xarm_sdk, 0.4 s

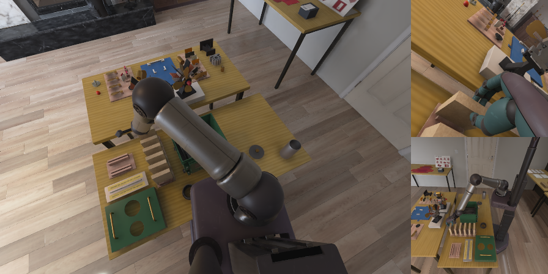R 528 409 150, 1 0 -100, 96 28 1, 14, tips 15 33 124, 24 62 125, 7 62 125, -10 40 60, -21 40 55. Base. Camera 7 148 980, 46 -7 -88, -14 -99 0
arm.set_servo_cartesian([528.4, 408.9, 149.7, 179.6, 0.2, 106.1])
arm.set_gripper_position(125)
arm.move_thumb(14.9, 33.1, 124.0)
arm.move_index(24.1, 62.1, 125.2)
arm.move_middle(6.8, 62.2, 125.0)
arm.move_ring(-9.8, 39.9, 60.2)
arm.move_little(-21.0, 39.7, 54.8)
base.move(0.0, 0.0, 0.0)

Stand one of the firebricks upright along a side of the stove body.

arm.set_servo_cartesian([526.9, 403.4, 231.7, 179.9, 0.2, 103.0])
arm.set_gripper_position(0)
arm.move_thumb(16.7, 52.7, 116.9)
arm.move_index(22.4, 54.1, 122.2)
arm.move_middle(5.5, 53.0, 121.1)
arm.move_ring(-9.8, 40.9, 57.7)
arm.move_little(-21.1, 40.2, 52.7)
base.move(0.0, -0.1, 0.0)
